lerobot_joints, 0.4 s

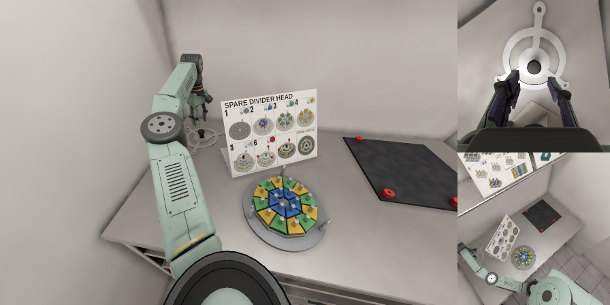R joints -30 104 88 39 83 102 119, 896 121 111, -1 0 -100, 79 -62 0, 52. Torso joints 593. Base. Camera 239 -2 508, 73 -2 -68, -2 -100 0
{"j1.pos": -30.2, "j2.pos": 103.7, "j3.pos": 87.9, "j4.pos": 38.7, "j5.pos": 82.5, "j6.pos": 102.4, "j7.pos": 118.7, "grip.pos": 43, "t1.pos": 593.4, "forward.pos": 0.0, "left.pos": 0.0, "turn_left.pos": 0.0}

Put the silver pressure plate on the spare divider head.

{"j1.pos": -30.1, "j2.pos": 101.3, "j3.pos": 88.8, "j4.pos": 39.6, "j5.pos": 83.7, "j6.pos": 99.3, "j7.pos": 118.4, "grip.pos": 43, "t1.pos": 593.4, "forward.pos": 0.0, "left.pos": 0.1, "turn_left.pos": 0.0}
